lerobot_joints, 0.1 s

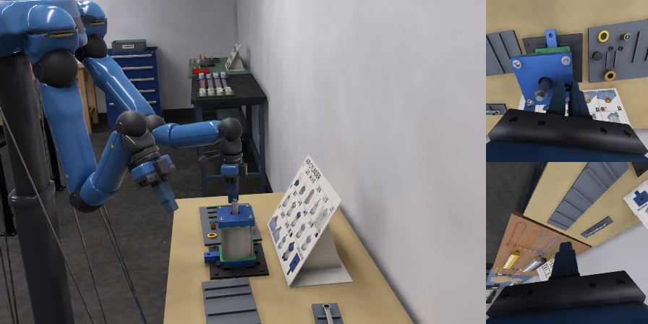R joints 40 4 140 0 -113 0, 384 -469 332, 39 -33 -86, 64 77 0, 0. L joints -36 39 64 0 -103 23, 547 -127 203, 1 0 -100, 23 97 0, 12. Torso joints 845. Base. Camera 504 -1656 843, 5 95 -32, 100 -6 -3
{"right_j1.pos": 40.0, "right_j2.pos": 4.2, "right_j3.pos": 139.7, "right_j4.pos": 0.3, "right_j5.pos": -113.1, "right_j6.pos": 0.0, "right_grip.pos": 0, "left_j1.pos": -36.4, "left_j2.pos": 39.4, "left_j3.pos": 63.6, "left_j4.pos": -0.1, "left_j5.pos": -102.5, "left_j6.pos": 22.9, "left_grip.pos": 13, "t1.pos": 844.5, "forward.pos": 0.0, "left.pos": 0.0, "turn_left.pos": 0.0}

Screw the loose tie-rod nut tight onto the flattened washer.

{"right_j1.pos": 40.1, "right_j2.pos": 4.2, "right_j3.pos": 139.8, "right_j4.pos": 0.3, "right_j5.pos": -113.1, "right_j6.pos": 0.0, "right_grip.pos": 0, "left_j1.pos": -37.7, "left_j2.pos": 36.4, "left_j3.pos": 70.9, "left_j4.pos": -0.1, "left_j5.pos": -107.1, "left_j6.pos": 24.2, "left_grip.pos": 0, "t1.pos": 844.5, "forward.pos": -0.1, "left.pos": 0.2, "turn_left.pos": 0.0}
